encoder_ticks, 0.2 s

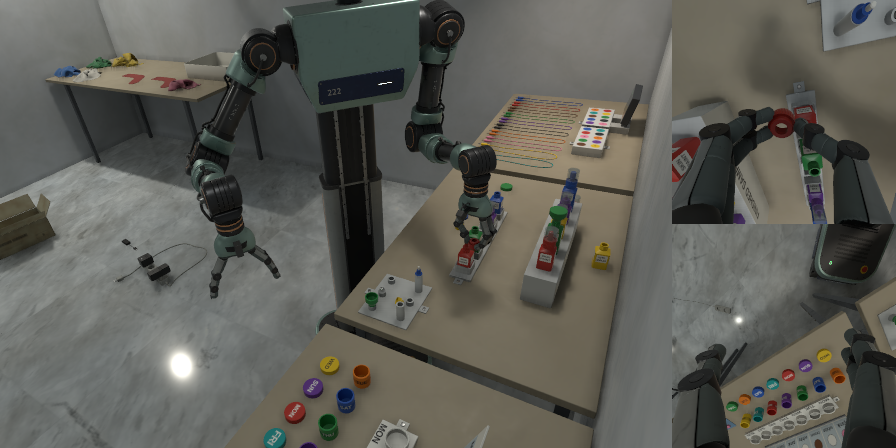R joints 0 38 109 39 -105 -90, 410 -387 222, 0 0 -100, -21 98 0, 126, tips 0 -75 146, 12 74 147, -12 74 147. L joints -12 -5 116 -6 -102 29, 359 221 148, 4 1 -100, -86 -52 -4, 20, tips 0 18 145, 12 -18 146, -12 -19 146. Torso joints 901. Base. Camera 1266 -302 897, -82 14 -55, 23 97 -9
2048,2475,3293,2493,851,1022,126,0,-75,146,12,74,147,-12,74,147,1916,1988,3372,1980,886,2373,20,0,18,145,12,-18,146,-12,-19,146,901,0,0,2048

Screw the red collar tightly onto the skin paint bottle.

2049,2475,3293,2492,851,1021,126,0,-75,146,12,74,147,-12,74,147,1849,1989,3448,1979,876,2429,5,0,-1,136,12,-3,140,-12,-3,140,901,0,0,2048
